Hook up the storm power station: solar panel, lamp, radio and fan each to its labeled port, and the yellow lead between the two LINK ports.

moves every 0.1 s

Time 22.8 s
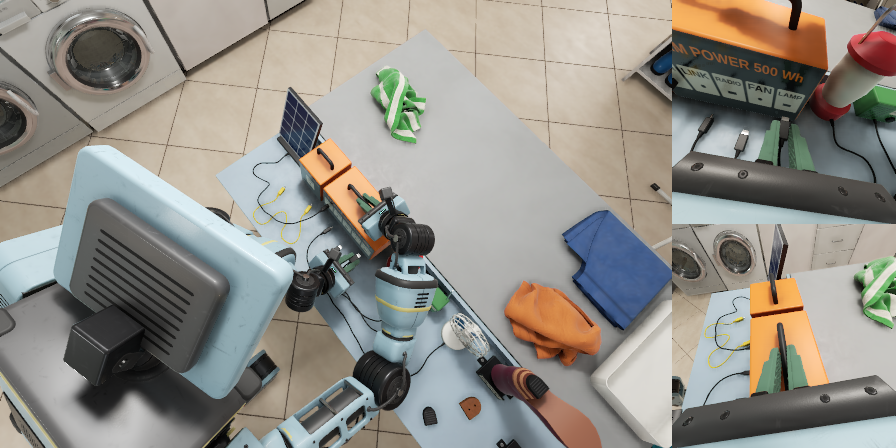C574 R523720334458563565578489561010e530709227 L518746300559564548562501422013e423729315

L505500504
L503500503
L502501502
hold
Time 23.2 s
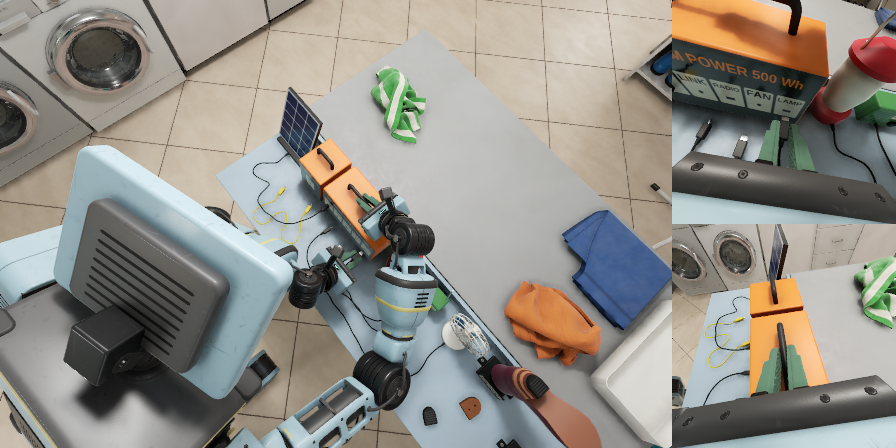C574 R523720334458563565578489561010e530709227 L520746302559564548562501422013e424728315

hold
hold
L504501503
L506502506
L506501506
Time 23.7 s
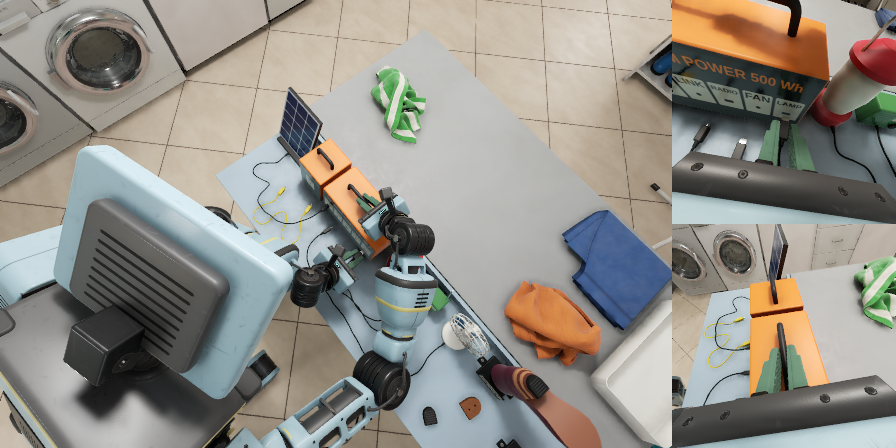C574 R523720334458563565578489561010e530709227 L521746303559564548562502422013e424728315

L505501504
L506501504
L506501504
L506501505500500500500
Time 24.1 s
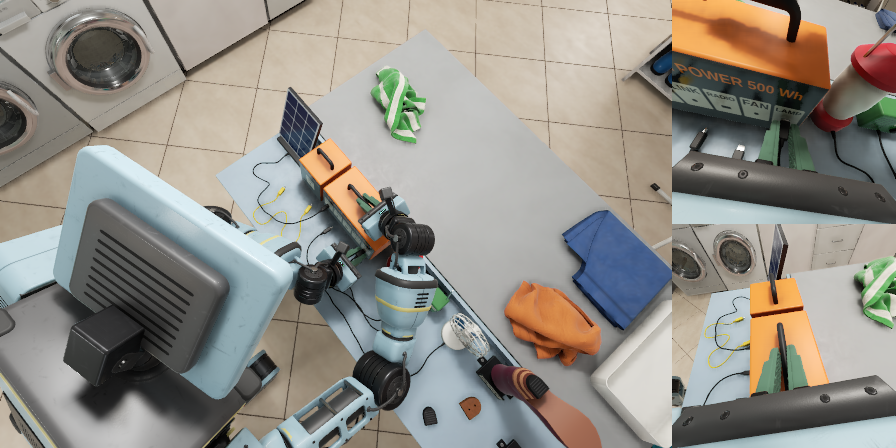C574 R523720334458563565578489561010e530709227 L523746304559564548562502422013e425727315

L506501505
L506501505
L508501507
L509501508
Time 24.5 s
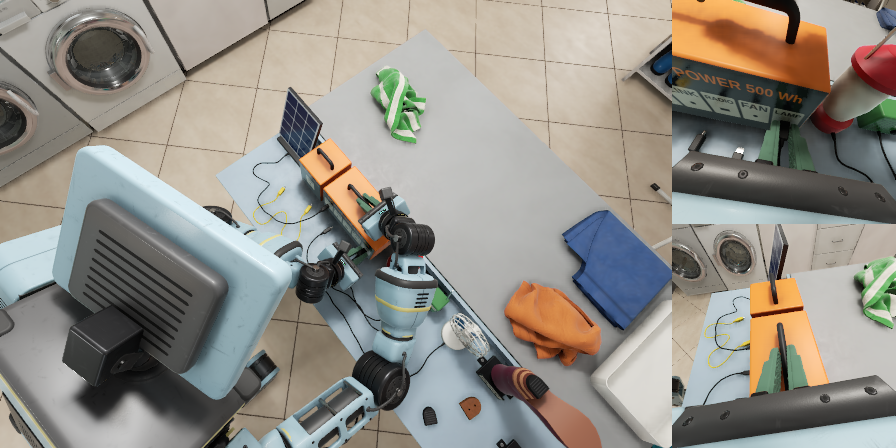C574 R523720334458563565578488561010e529709228 L524746305559565548562502422013e426726315

L510501509
L510502510501501498500
hold
hold
L504502505
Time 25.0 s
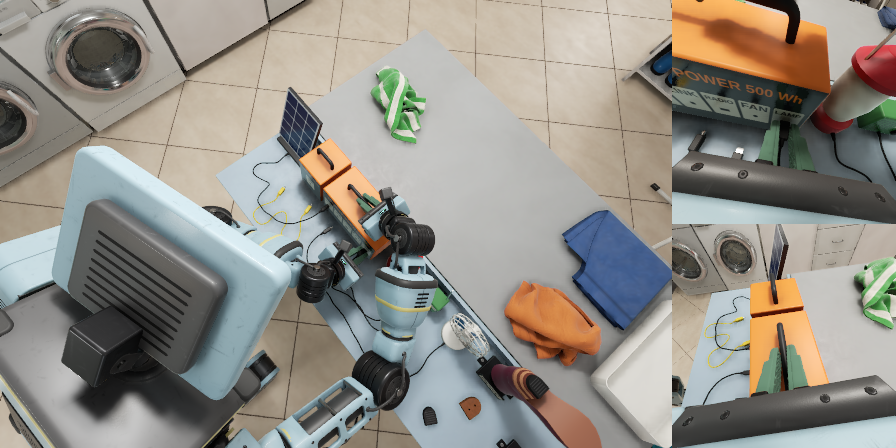C574 R523720334458563565578488561010e529709228 L524746305559565548562502422013e426726315

L499502501
L498501500
hold
L499501500
hold
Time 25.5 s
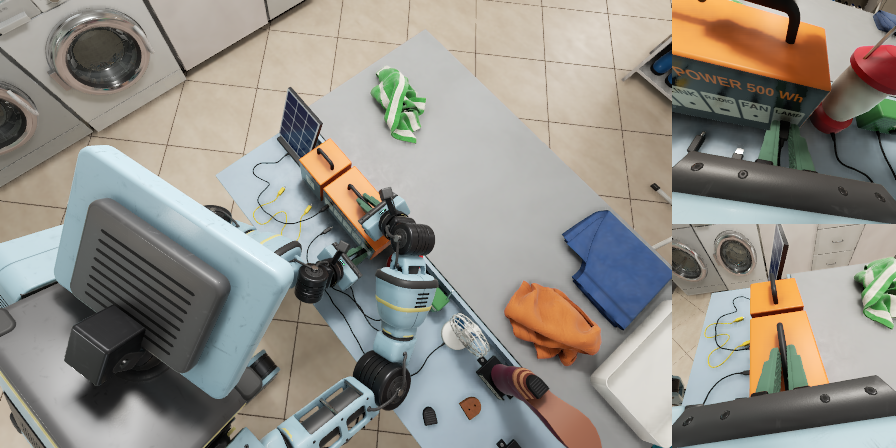C574 R523720334458563565578488561010e530709227 L523746305560564548561501421013e425727316

hold
L500501500
L500501501500500500500
hold
L500501501500500500517
hold
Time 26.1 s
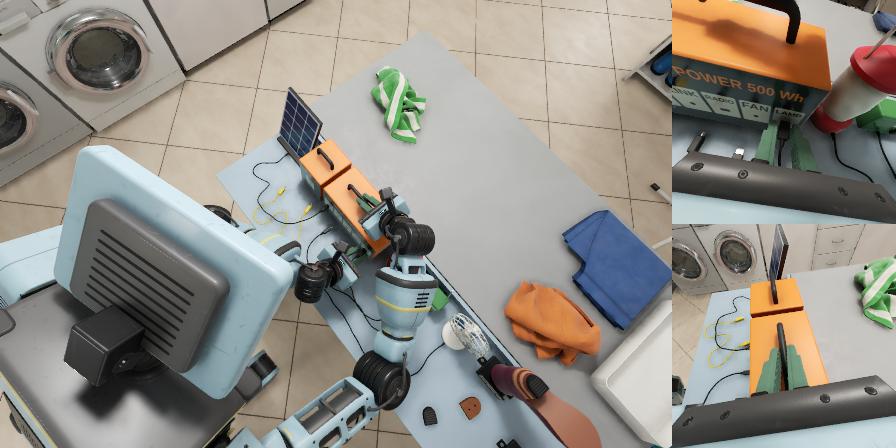C574 R523720334458563565578488561010e530709227 L523746305561563548561501421026e425727316

hold
L501500500
L501499500
L498493498
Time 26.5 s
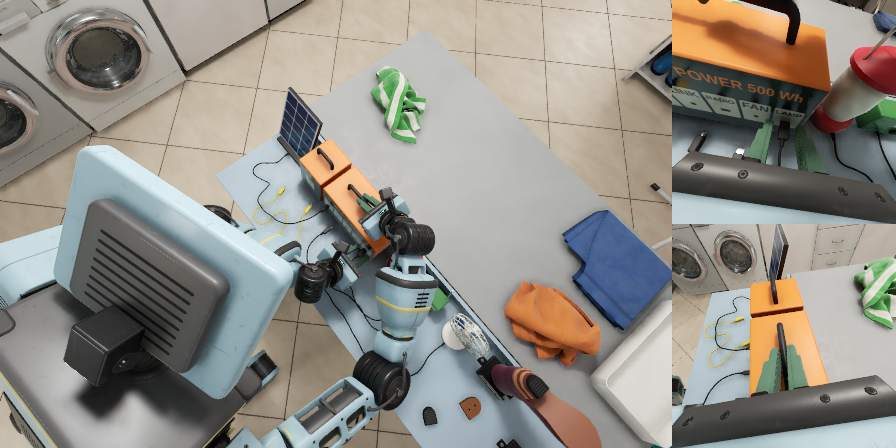C574 R523720334458563565578488561010e530709227 L523746305561563548561501421030e425727316

L493486497
L484482499499501501500
L476485502499502501500
L470498507500504502500
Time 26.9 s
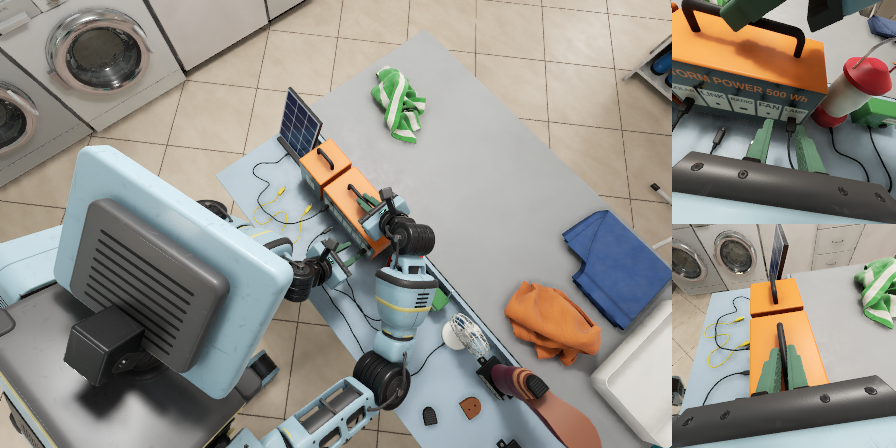C574 R523720334458563565578488561010e530709227 L515739304561564546559501420030e422727319

L469512510500504502500
L479521509499503501500
L492523506
L499519503500500501500
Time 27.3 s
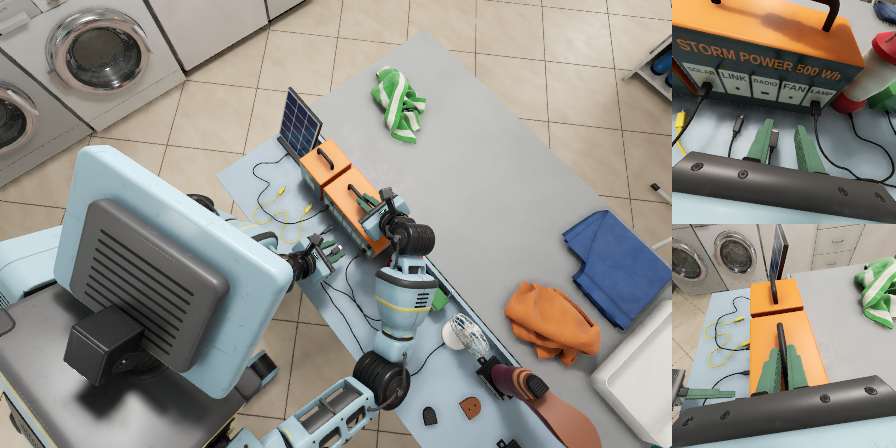C574 R523720334458563565578488561010e530709227 L507746307562565543556501417030e412731325

L501513501
L501508501
L501505501
L501503501
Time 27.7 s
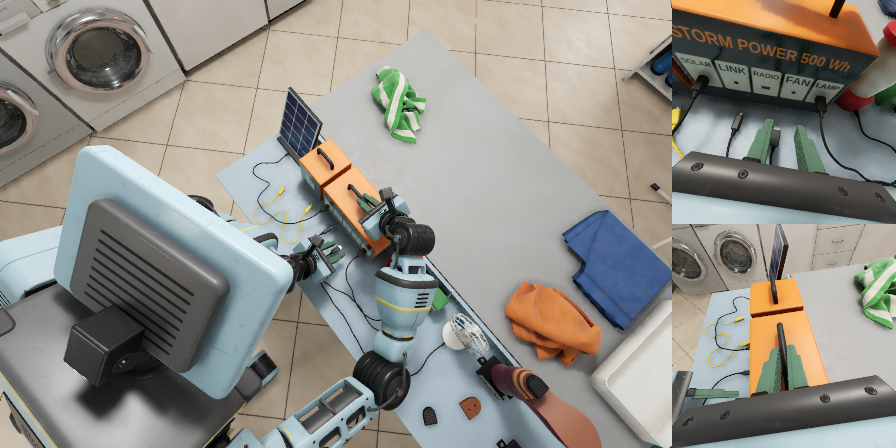C574 R523720334458563565578488561010e530709227 L507750308561566544557502418030e411732324

hold
hold
L498507502500500500493
L496512503
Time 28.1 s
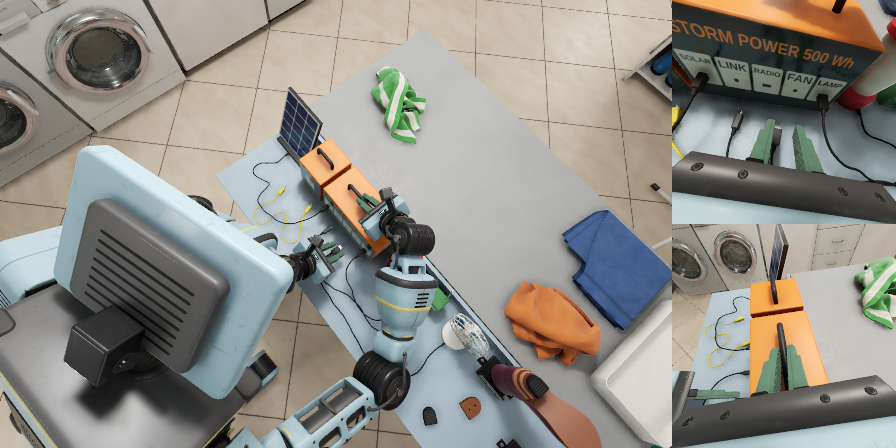C574 R523720334458563565578488561010e529709227 L507751308562566544557502418026e410732324

L496515504500501500500
L498514503
L499513502
L500510501
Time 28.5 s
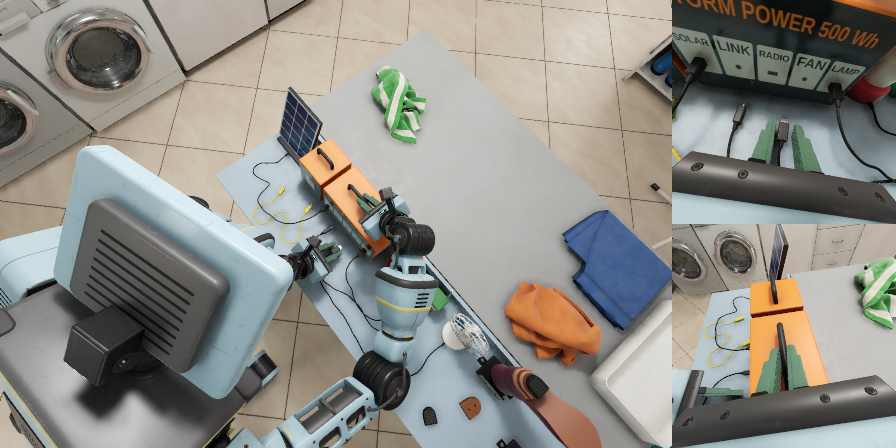C574 R523720334458563565578488561010e530709227 L506757309562566543556502417023e407734325

L500507500
L501504500
L501503500500500500477
hold
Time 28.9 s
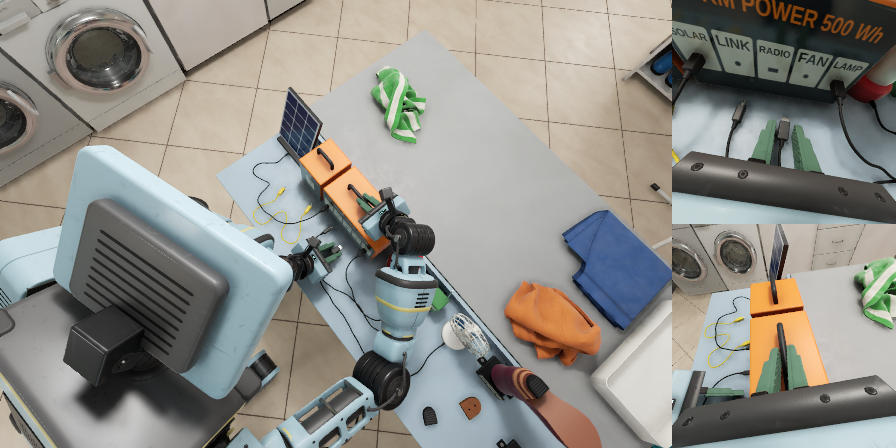C574 R523720334458563565578488561010e529709227 L506758309562565543556502417023e406734324

hold
hold
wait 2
L501498501
L500492501
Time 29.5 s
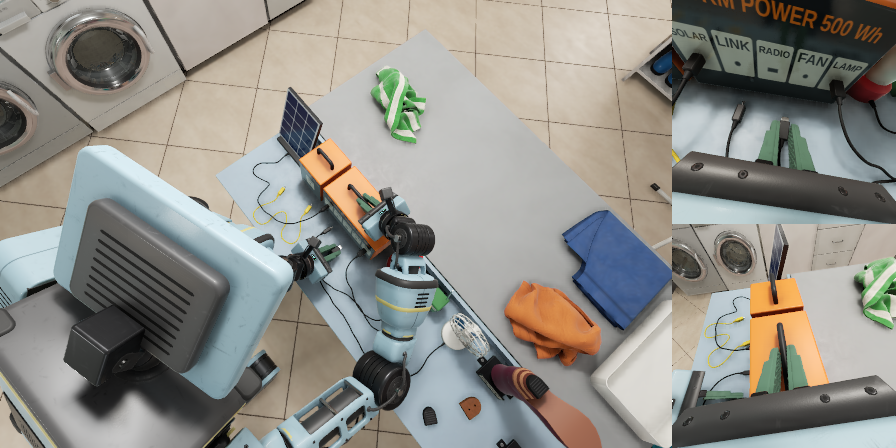C574 R523720334458563565578488561010e530709227 L506757309562565543556502417014e406734325

L500481504500499500500
L499476508500498500500
L499479514500495500500
L500485518500494500500
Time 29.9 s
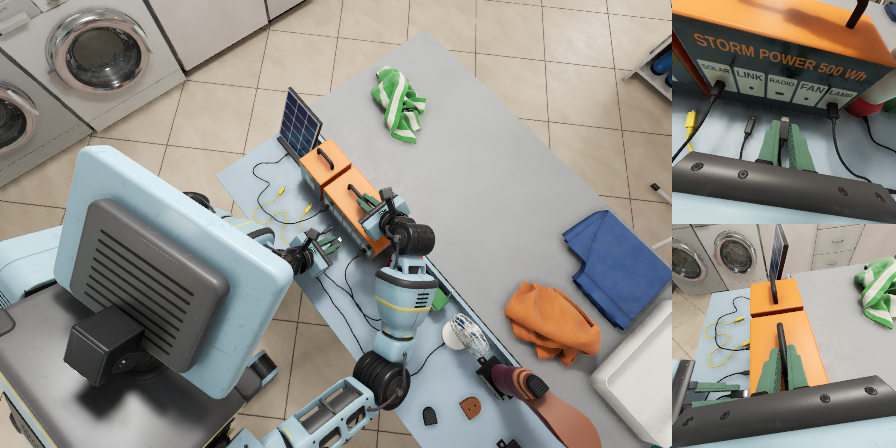C574 R523720334458563565578488561010e530709227 L505748313560565546560502420014e408731327

L503491516500495500500
L505496512
L505498507
L504500505
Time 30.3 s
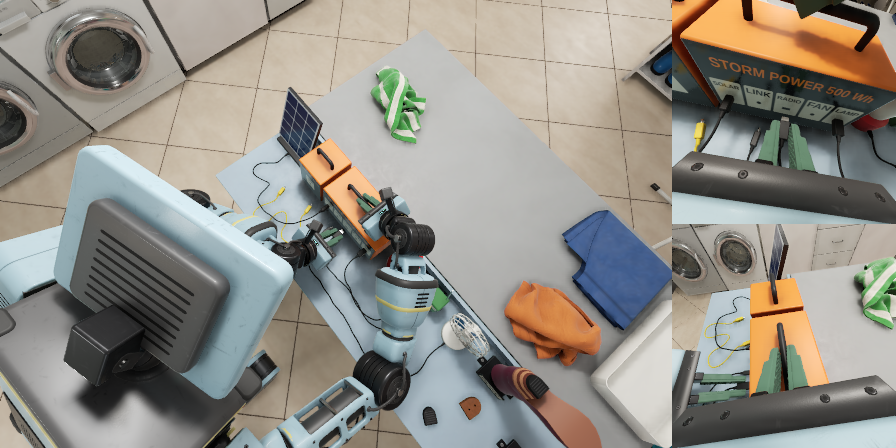C574 R523720334458563565578488561010e530709227 L506746317559565548562502422014e410729328

L503501503
hold
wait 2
L504501503
L506502506
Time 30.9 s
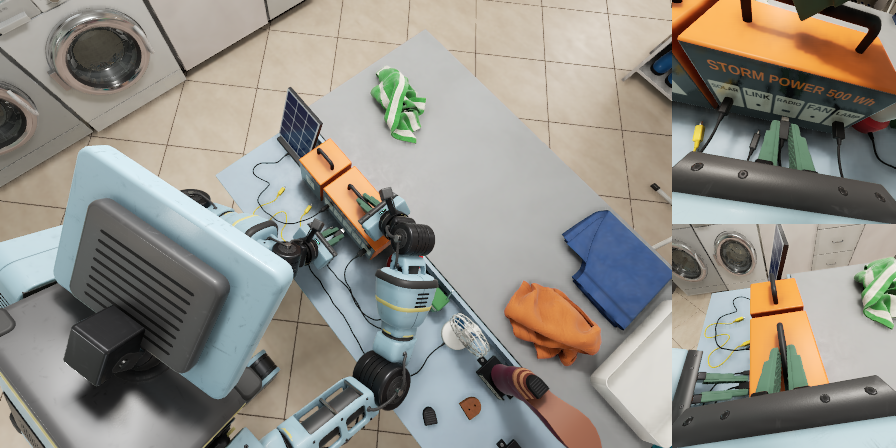C574 R523720334458563565578488561010e530709227 L507746318559565548562502422014e410729328

L507501507
L506501505500500499500
L505501504
L505501504
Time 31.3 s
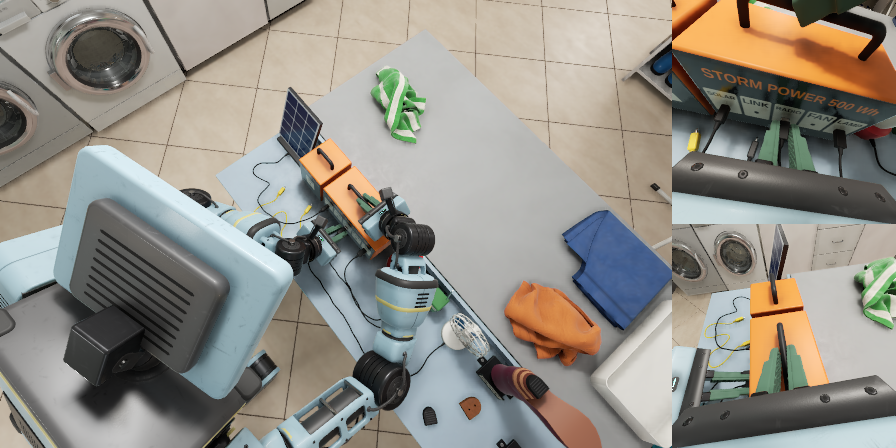C574 R523720334458563565578488561010e529709227 L510746320559565548562501422014e411728328

L506501505
L506501505
L506501506
L507501506
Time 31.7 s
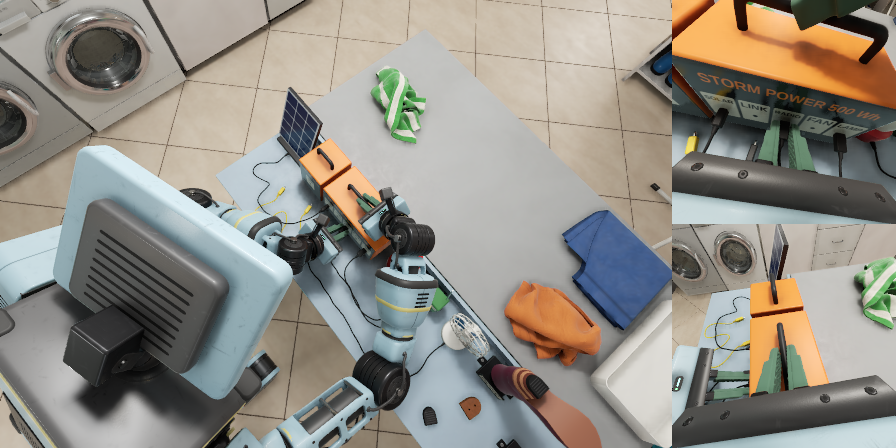C574 R523720334458563565578488561010e529709228 L511746321559565548562501422014e411728328

L508501507
L510501509
hold
hold
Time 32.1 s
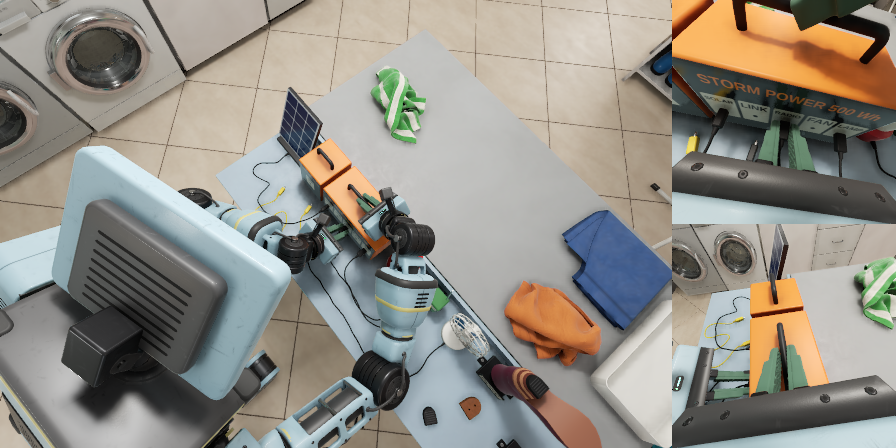C574 R523720334458563565578488561010e529709228 L511746321558566548562502422013e412727328

L504501504
L499501500
L499501499
L499501499
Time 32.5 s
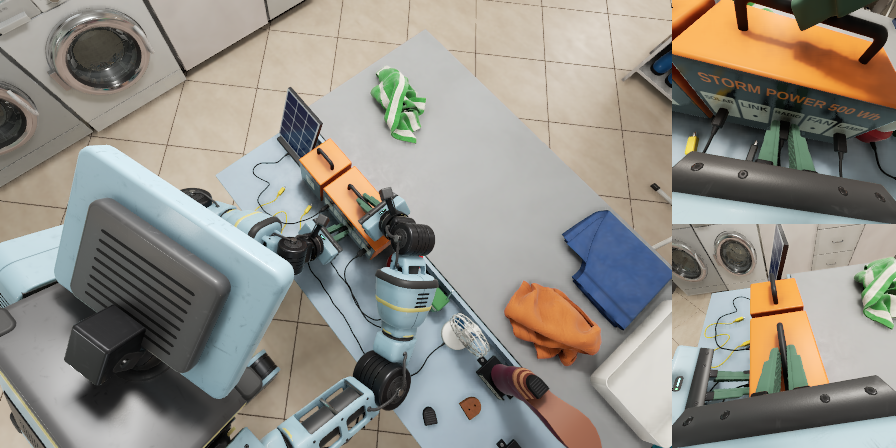C574 R523720334458563565578488561010e530709227 L511746321559564548562501422013e411728328

hold
hold
L500501500
L501501500500500500500
hold
L501501500500500500517
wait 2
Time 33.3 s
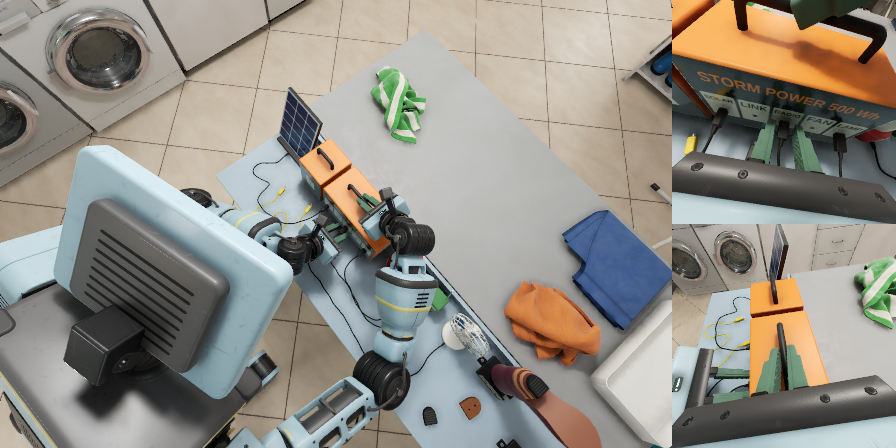C574 R523720334458563565578488561010e530709227 L511746321560564549562501422025e411728328

hold
L500500501
L498494499
L494487497
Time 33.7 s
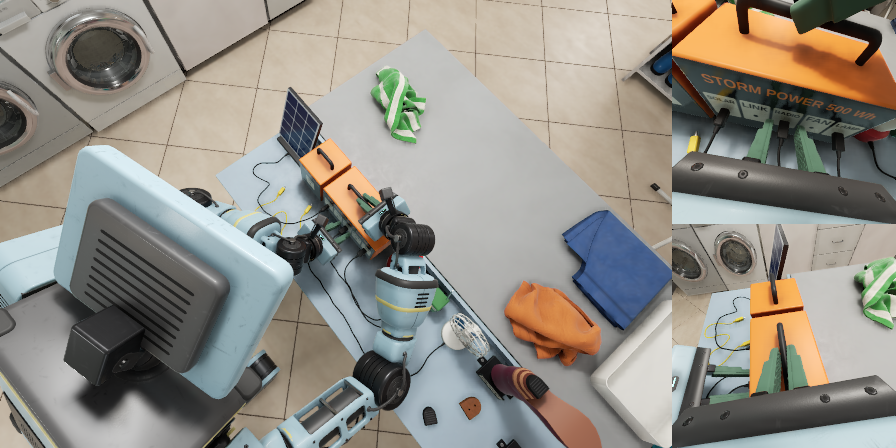C574 R523720334458563565578488561010e530709227 L510744320560564549562501422030e411728328

L487483498499502501500
L480485502499503501500e486500510
L475498509500504501500e475504512
L475514512499505502500
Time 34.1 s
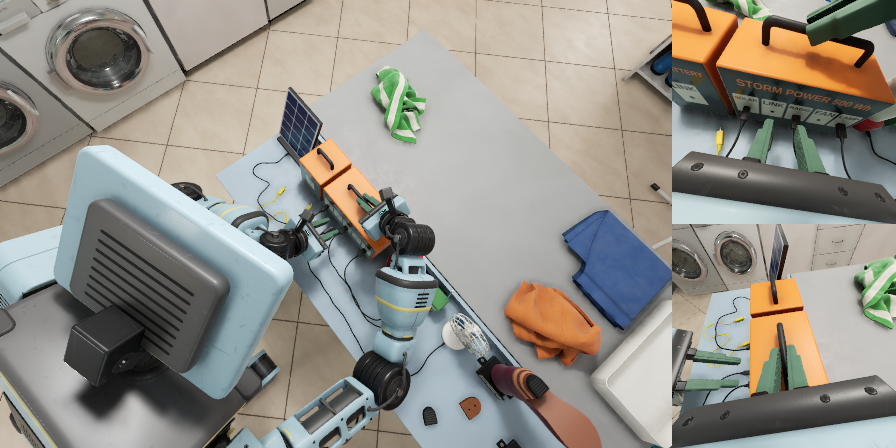C574 R523720334458563565578488561010e529709227 L501741322561565545558502419030e405728332

L485521510499504501500
L495523505
L501518502
L501513501
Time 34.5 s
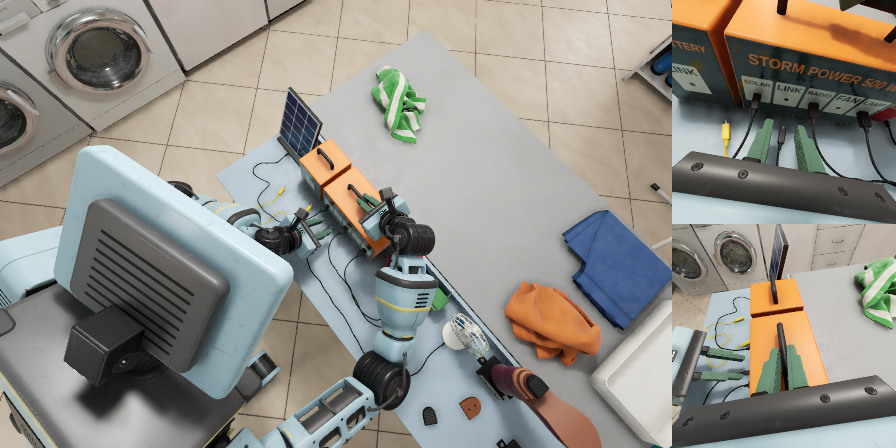C574 R523720334458563565578488561010e530709227 L498748324562566543556501417030e397730334

L501507501
L501504501
L501502501
hold
hold
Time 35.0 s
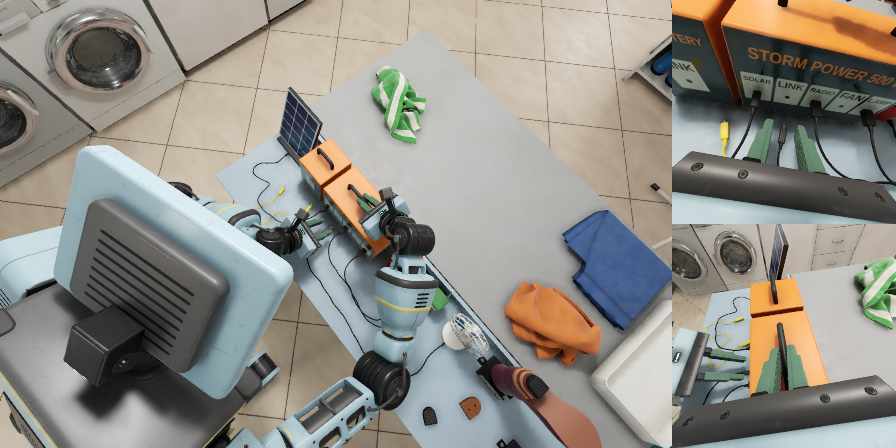C574 R523720334458563565578488561010e530709227 L498750324562566543556501417030e397731334

L502507500500500501489
L503513500500501501500
L503515500
L502514500500501500500
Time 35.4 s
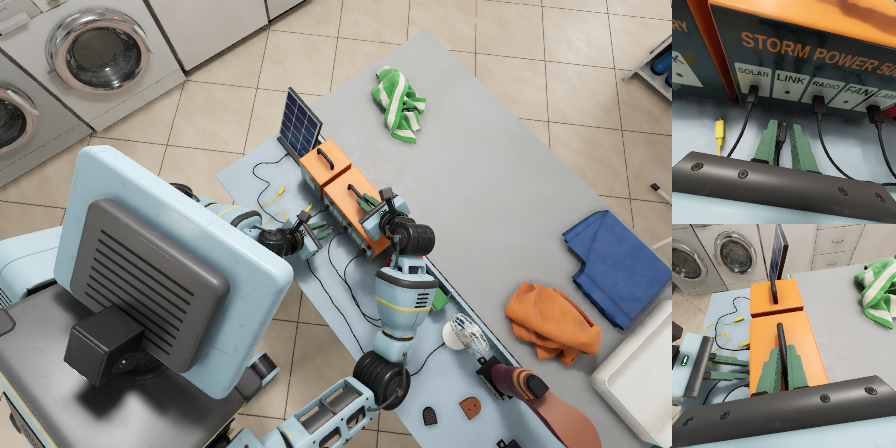C574 R523720334458563565578488561010e530709227 L499754324562566542555502417019e397732333

L501512500
L500509501
L501506501
hold
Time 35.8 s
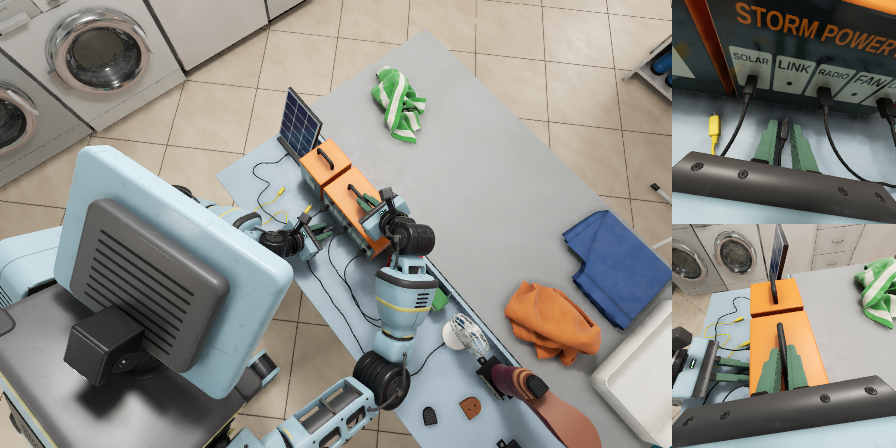C574 R523720334458563565578488561010e530709227 L499758324562566542555502416019e396733332

L501503500
L501503500500500500481
hold
hold
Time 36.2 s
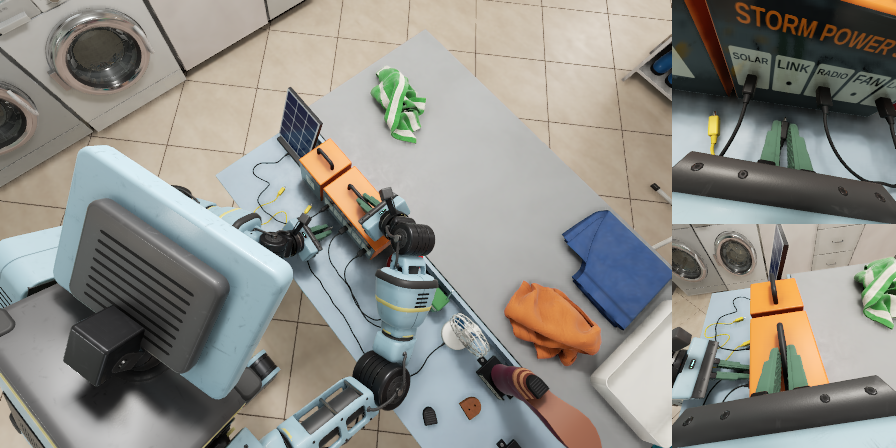C574 R523720334458563565578488561010e529709227 L499758323562566542555502416010e396733332

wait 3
L500496501
L500488501
L500476500
L501467498
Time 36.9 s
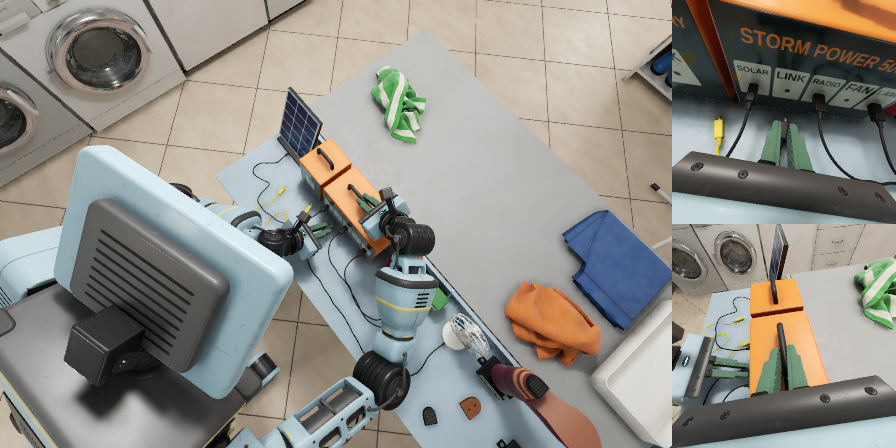C574 R523720334458563565578488561010e530709227 L499753323562566542555502416010e397731333

L507463490500498500500
L515464481500497500500
L524479470500495501500
L528497467500494500500
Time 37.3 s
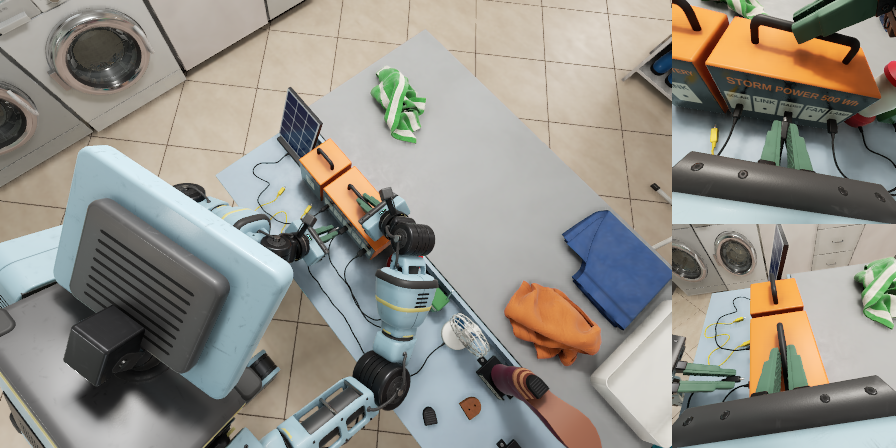C574 R523720334458563565578488561010e529709227 L505739316560566545559502419010e410727330

L523512474500495500500
L514520486
L509519497500499500500
L507514503
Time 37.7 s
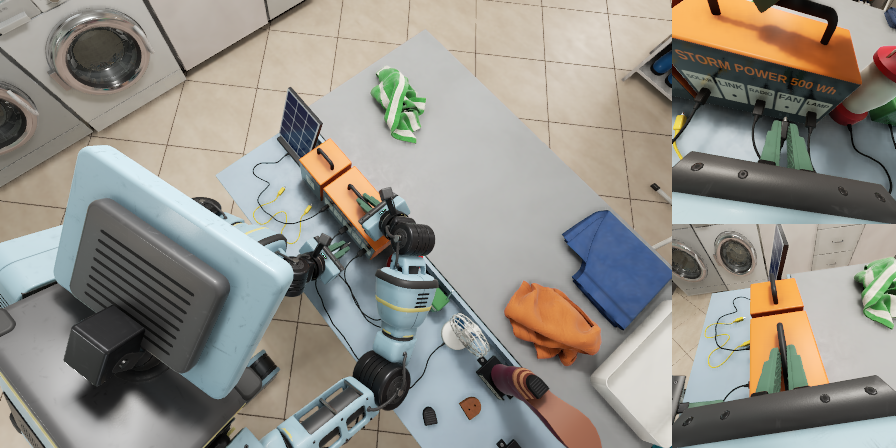C574 R523720334458563565578488561010e530709227 L511744308558566548563502422010e417729322

L506508504
L505504504
hold
L502500502
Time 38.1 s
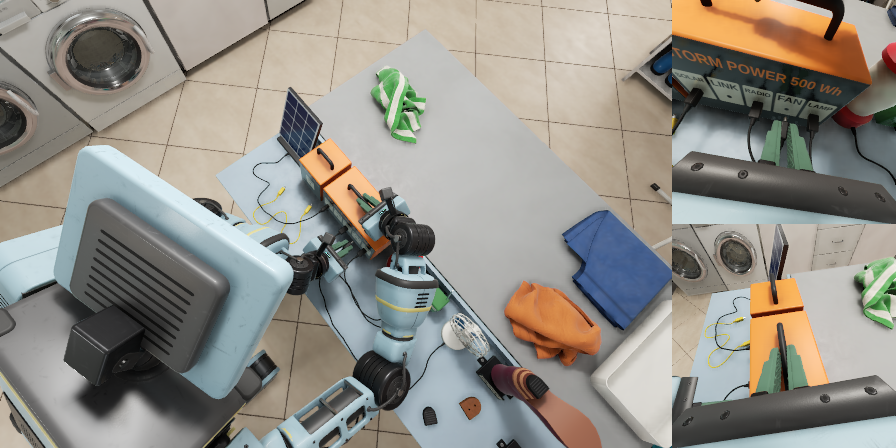C574 R523720334458563565578488561010e530709227 L513747309558566548563502422010e418729322

hold
L501501501
hold
hold
L502500502
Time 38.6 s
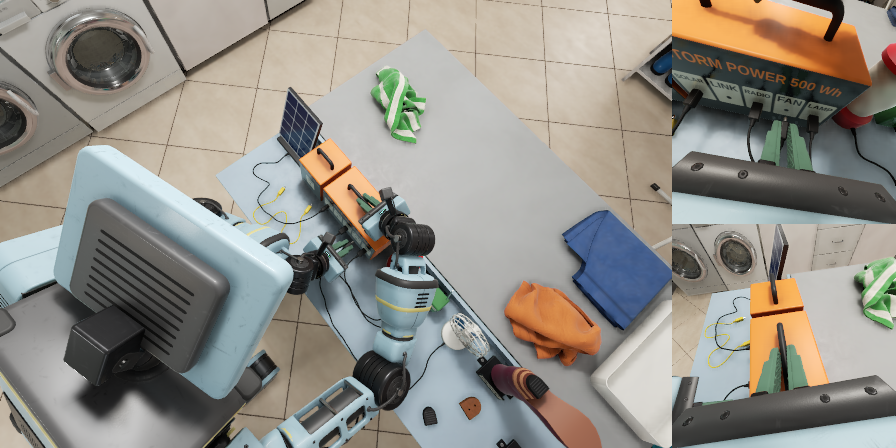C574 R523720334458563565578488561010e530709227 L514747310558566548563502422010e418729322

L503499504500500499500
L503499504
L503500504
L504500504
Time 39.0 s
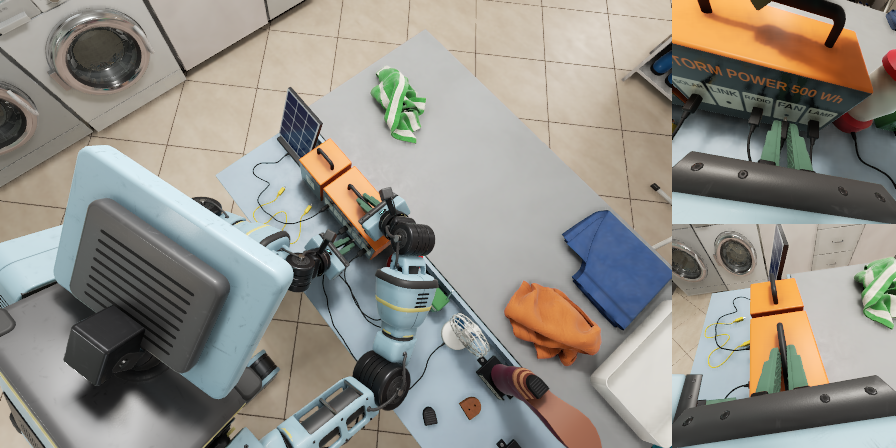C574 R523720334458563565578488561010e530709227 L515746311559565549563502422010e418728322

L505501504
L505501503
L505501504
L506501505
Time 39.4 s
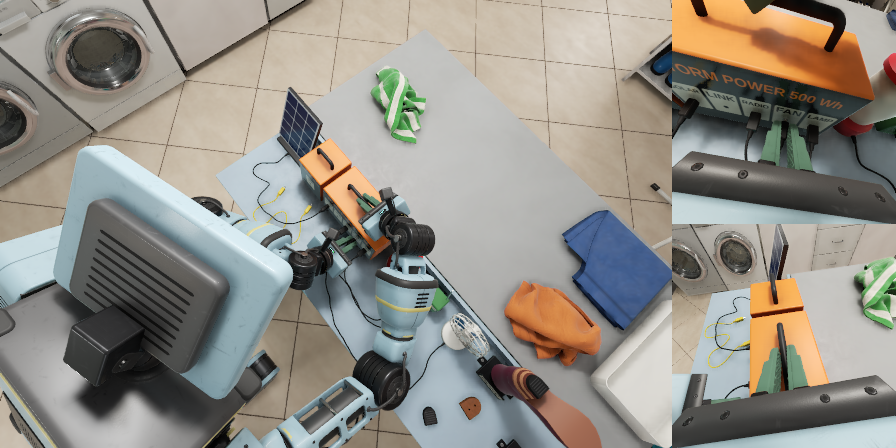C574 R523720334458563565578488561010e529709227 L517746312558565548563502422010e419727322

L506501506
L506501506
L507501506
L509501508
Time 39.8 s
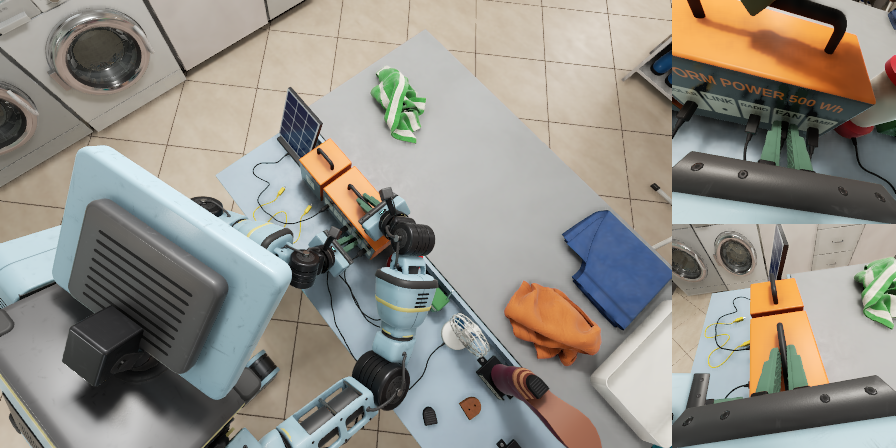C574 R523720334458563565578488561010e529709228 L517746313558566548563502422010e419727322

L510501509
L511501509
hold
hold
L505501504
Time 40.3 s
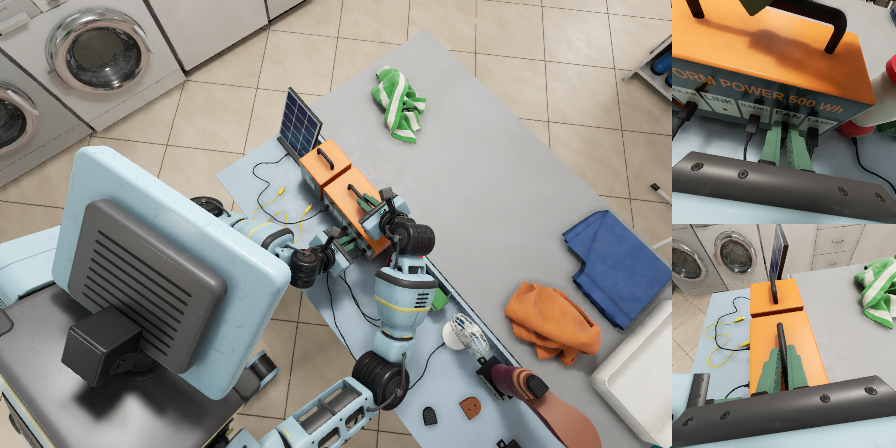C574 R523720334458563565578488561010e529709228 L517746313557567548563502422010e420727322

L500501500
L499501499
L499501499
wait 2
L500501500
L501501500
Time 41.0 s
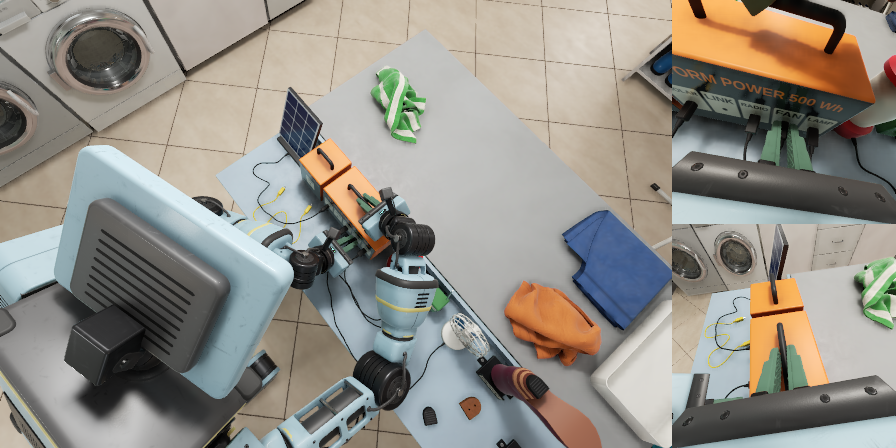C574 R523720334458563565578488561010e530709227 L517746313559565549563502422010e419727322

hold
L501501501500500500520
hold
L500502501
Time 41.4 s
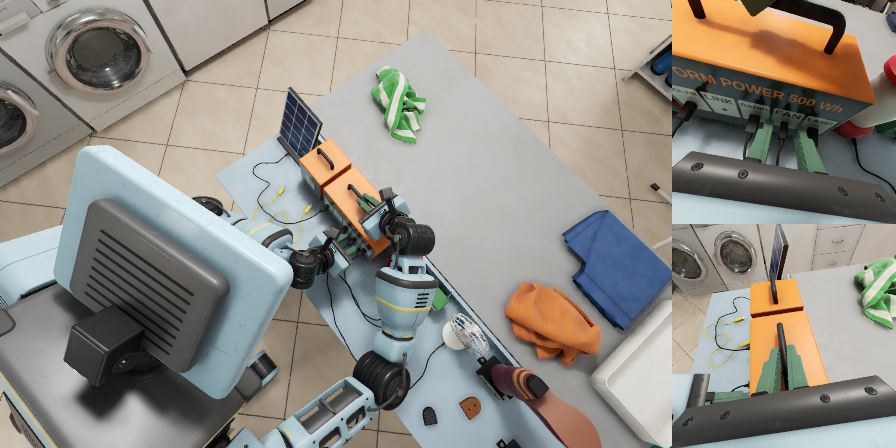C574 R523720334458563565578488561010e529709227 L517746313559565549563502422030e419727322

hold
L500500500
L497492499
L492484499500500500514
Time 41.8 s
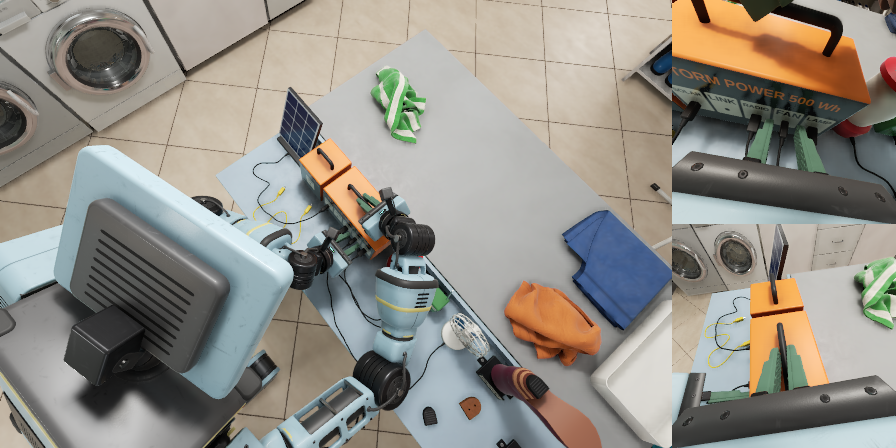C574 R523720334458563565578488561010e529709227 L516745312559565549563502422030e419727322

L483481505500498500500
L475482514499496501500
L469490524499494501500
L466499532499493501500
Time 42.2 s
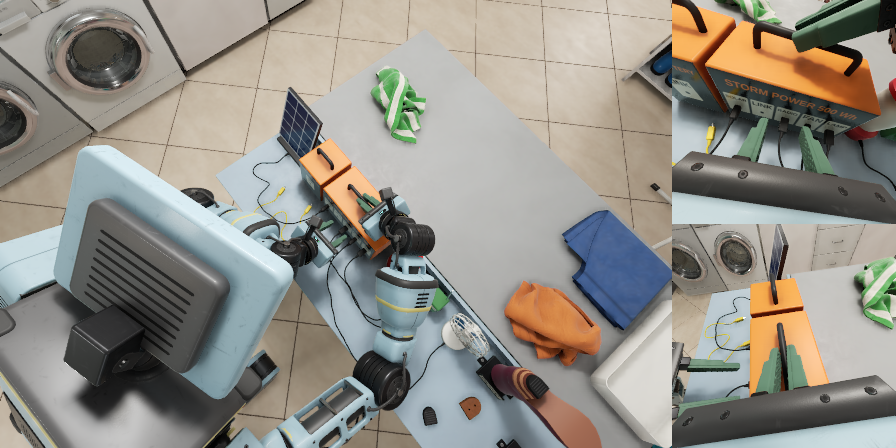C574 R523720334458563565578488561010e529709227 L504738319555566552568501426044e413727328

L464503536499492501500e468506516
L463504536500492501500
L465508535500492501500
L468514533499492501500
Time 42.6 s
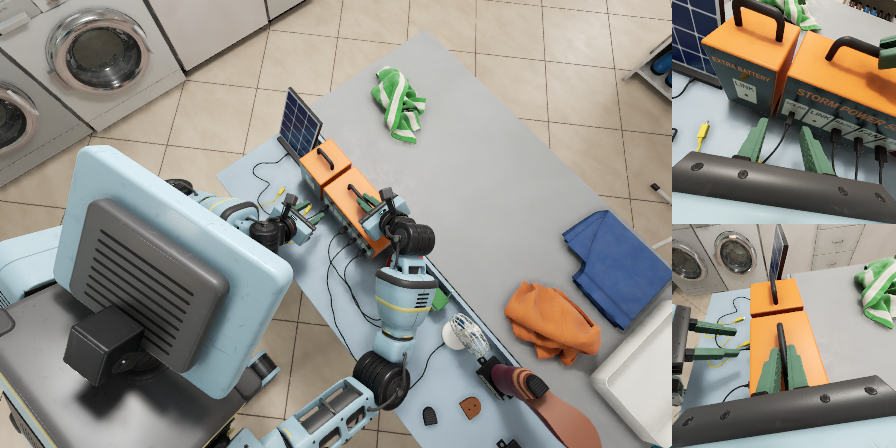C574 R523720334458563565578488561010e529709227 L488740335548567557576501435044e399729335

L478519524499494501500
L489522514
L497520506
L500514502
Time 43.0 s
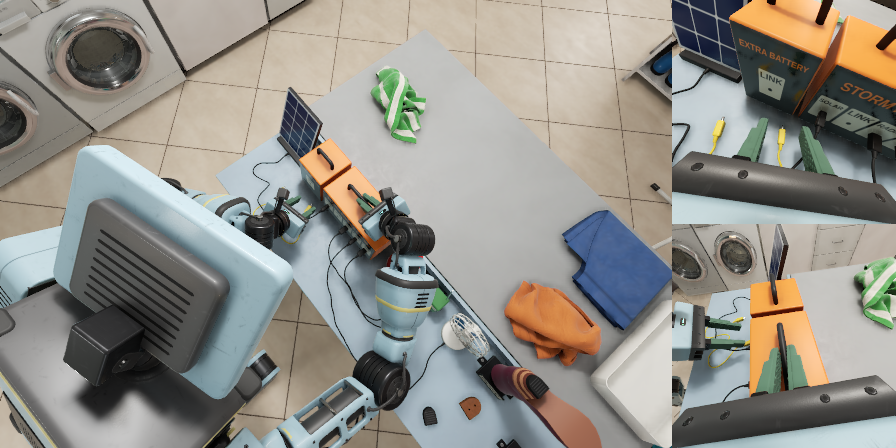C574 R523720334458563565578488561010e529709227 L484748340545567558578502438044e390731336

L501508501
L501505501
L501503501
L501502501
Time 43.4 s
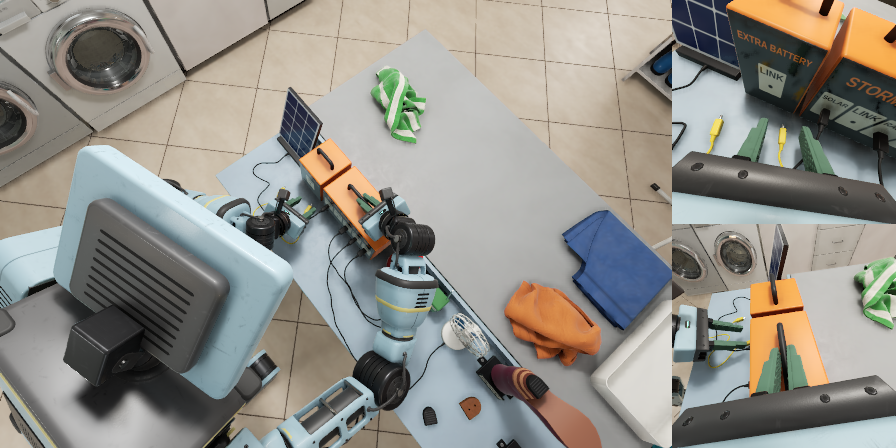C574 R523720334458563565578488561010e529709227 L484750340545567558578502438044e389731336

hold
hold
L501506500500498500476
L502511500500496500500
L503514499500496500500
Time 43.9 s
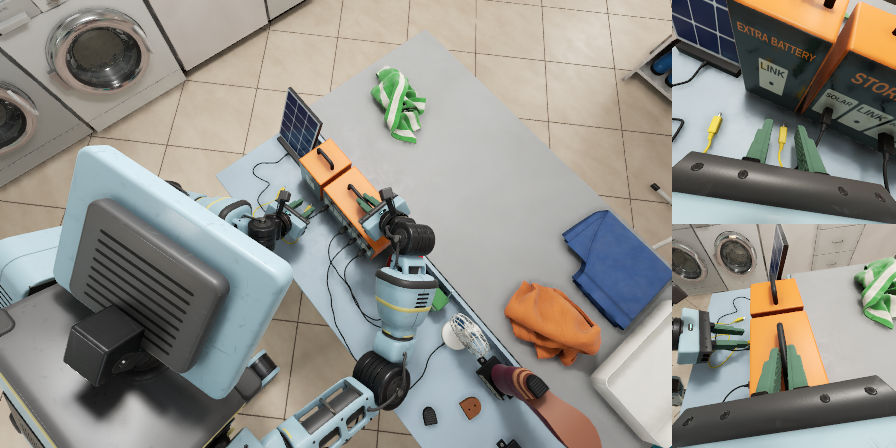C574 R523720334458563565578488561010e529709227 L484752340544567559579502439031e390732335

L503514500500496500500
L501512500
L500510500
L500507501
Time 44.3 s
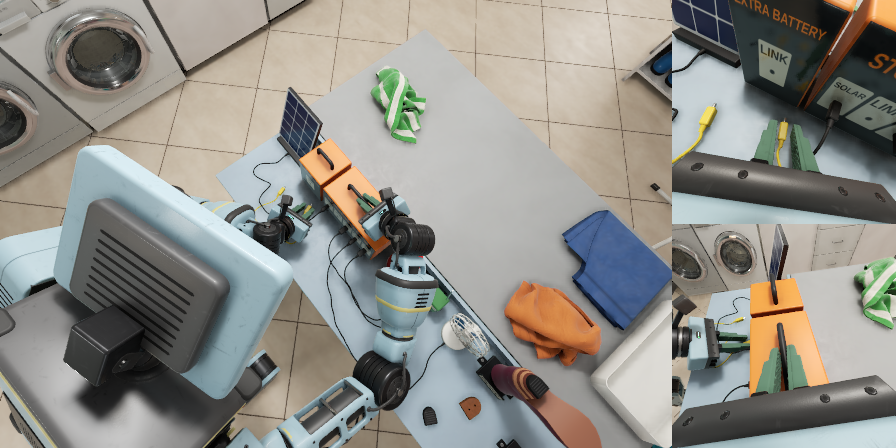C574 R523720334458563565578488561010e529709227 L485757340542567562582502443020e391734333

L501505501
hold
hold
L501503501499500501480
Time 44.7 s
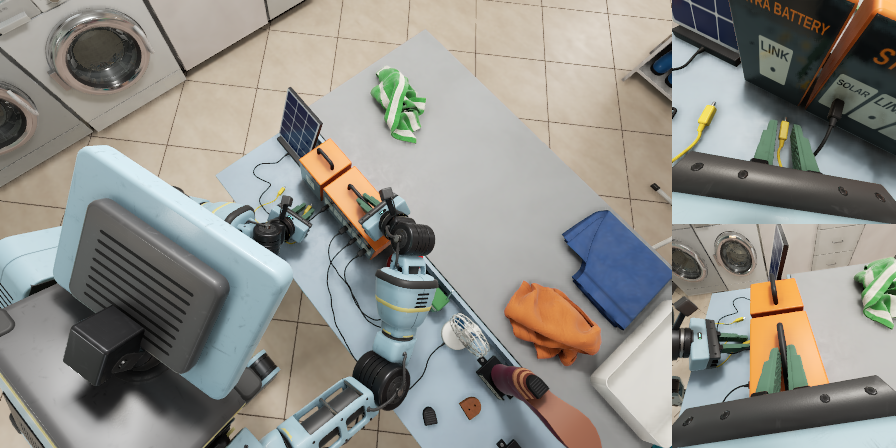C574 R523720334458563565578488561010e529709227 L484758340542567562582502443020e391734333

hold
hold
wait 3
L500497500
L499489499
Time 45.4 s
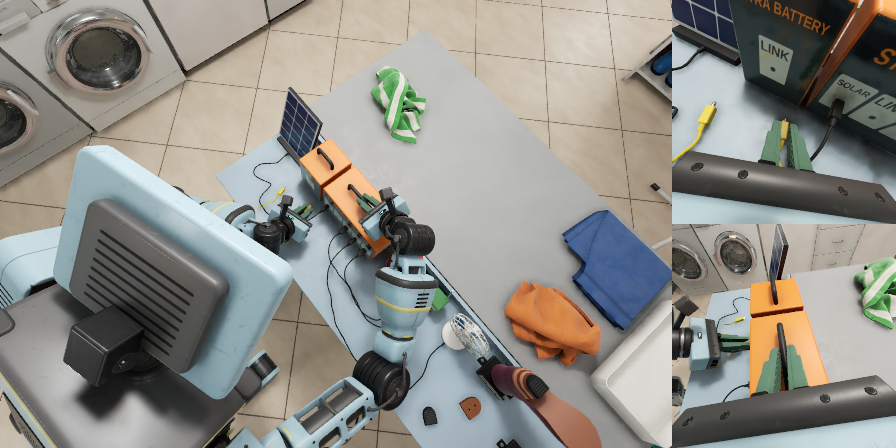C574 R523720334458563565578488561010e529709227 L484757340541568561582502443010e391734333

L497478497
L495471495500501500500
L498466490500502500500
L503465485501503499500
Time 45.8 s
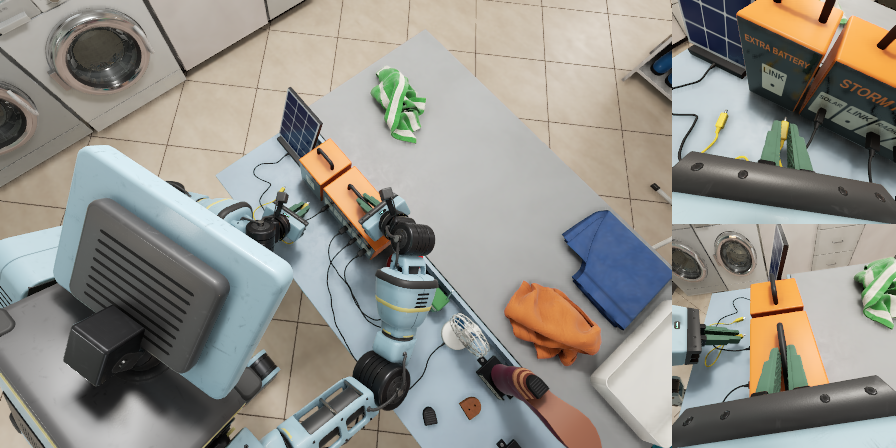C574 R523720334458563565578488561010e529709227 L483745337542567561581502442010e393731335

L511475479502508499500
L518488475502514498500
L523499473502516497500
L524505473502515497500
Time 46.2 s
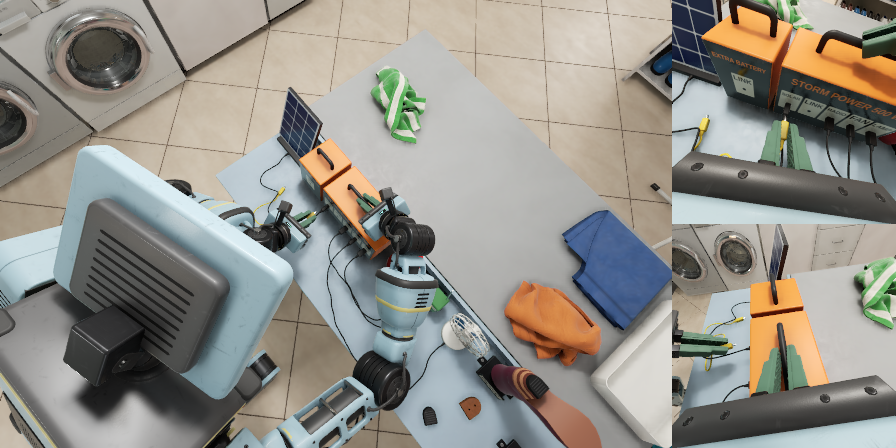C574 R523720334458563565578488561010e529709227 L489739327554564554570501429010e398729335

L518513481502510499500
L511520491501505499500
L508518499
L507512504500501500500
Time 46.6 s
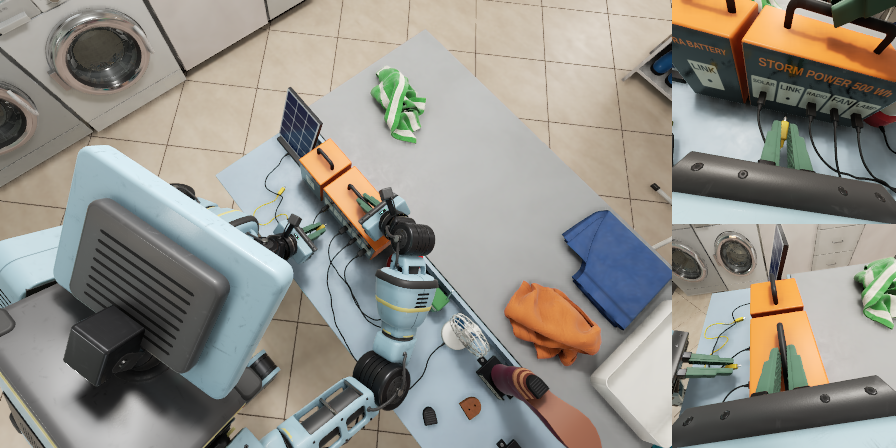C574 R523720334458563565578488561010e529709227 L495745322560562550563502422010e398731333

L506506504
L504503504
L503501503
L502501502
